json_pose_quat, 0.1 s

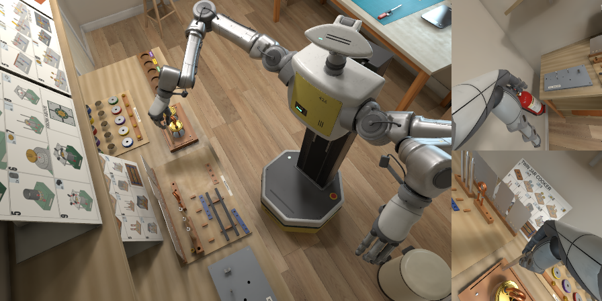R 580 -428 1034, -1 0 -100, 99 13 -1, 0, tips 17 39 134, 18 63 136, 7 47 72, -11 44 64. L 425 440 1286, 0 0 -100, -97 -26 0, 104, tips 9 10 133, 25 -112 135, 6 -113 136, -11 -113 131. Base. Camera 795 396 2061, -27 -44 -85, -77 63 -8
{"right": {"position": [0.580, -0.428, 1.034], "rotation": [0.004, -0.658, -0.753, 0.005], "gripper": 0.000, "thumb": [0.017, 0.039, 0.134], "index": [0.018, 0.063, 0.136], "middle": [0.007, 0.047, 0.072], "ring": [-0.011, 0.044, 0.064]}, "left": {"position": [0.425, 0.440, 1.286], "rotation": [0.001, 0.794, -0.608, -0.001], "gripper": 0.104, "thumb": [0.009, 0.010, 0.133], "index": [0.025, -0.112, 0.135], "middle": [0.006, -0.113, 0.136], "ring": [-0.011, -0.113, 0.131]}, "base": [0.000, 0.000, 0.000]}

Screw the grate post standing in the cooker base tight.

{"right": {"rotation": [0.000, -0.813, -0.582, 0.003], "thumb": [0.017, 0.050, 0.131], "index": [0.020, 0.048, 0.131], "middle": [0.007, 0.047, 0.069], "ring": [-0.011, 0.045, 0.062]}, "left": {"rotation": [0.001, 0.794, -0.608, 0.000], "thumb": [0.009, 0.010, 0.134], "middle": [0.007, -0.112, 0.135]}}
